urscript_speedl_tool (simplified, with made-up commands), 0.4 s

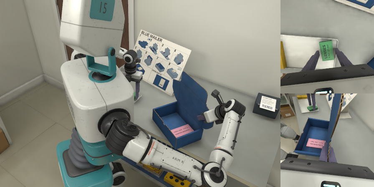R 299 825 881, -28 74 61, 90 -1 44, 2. L -50 919 1177, -1 100 -1, 93 0 -36, 70. Base. Camera 951, 0 61 79, 100 -1 0

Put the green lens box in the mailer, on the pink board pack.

right: speedl(in_tool([0.000, 0.000, 0.000, 0.00, 0.00, 0.00]), a=5)
right: rq_move(254)
left: speedl(in_tool([-0.001, 0.000, 0.019, 0.01, 0.01, 0.00]), a=5)
left: rq_move(116)
set_base([0.000, 0.000, 0.000])
